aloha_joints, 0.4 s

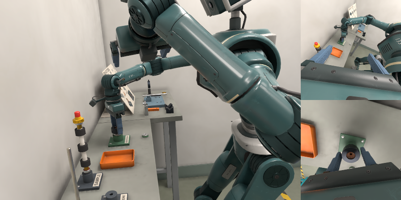R joints 81 13 -89 75 -97 86 -153, 509 -24 61, -2 1 -100, 56 -83 -2, 58. L joints -1 77 44 112 -41 89 -31, 328 315 391, 25 -84 -48, -94 -33 9, 110. Torso joints 412. Base. Camera 235 903 441, 12 -96 -26, -99 -11 -8
[-0.021, 1.346, 0.764, 1.946, -0.709, 1.549, -0.535, 1.00, 1.415, 0.232, -1.556, 1.304, -1.691, 1.508, -2.662, 0.53, 0.412, 0.000, 0.000, 0.000]

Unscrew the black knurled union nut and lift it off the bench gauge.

[-0.021, 1.346, 0.764, 1.946, -0.709, 1.548, -0.535, 1.00, 1.406, 0.238, -1.542, 1.314, -1.705, 1.509, -2.286, 0.53, 0.412, 0.000, 0.000, 0.000]
